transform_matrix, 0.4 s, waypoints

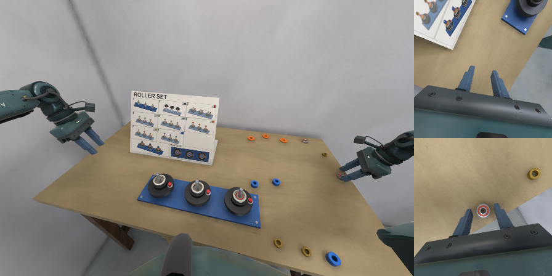R 378 -629 27, 23 26 -94, 75 -66 0, 48. L 564 336 146, -3 -27 -96, -100 9 0, 38. Base. Camera 115 -14 490, 78 -12 -61, -16 -99 0
right matrix: 0.619 0.750 0.233 0.378 0.704 -0.661 0.259 -0.629 0.349 0.004 -0.937 0.027; gripper: 0.048
left matrix: -0.085 -0.996 -0.026 0.564 -0.957 0.089 -0.275 0.336 0.276 0.002 -0.961 0.146; gripper: 0.038
base: 0.000 0.000 0.000

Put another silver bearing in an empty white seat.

right matrix: 0.617 0.751 0.234 0.377 0.704 -0.660 0.262 -0.628 0.351 0.003 -0.936 0.017
left matrix: -0.086 -0.996 -0.028 0.564 -0.957 0.090 -0.275 0.336 0.276 0.003 -0.961 0.146
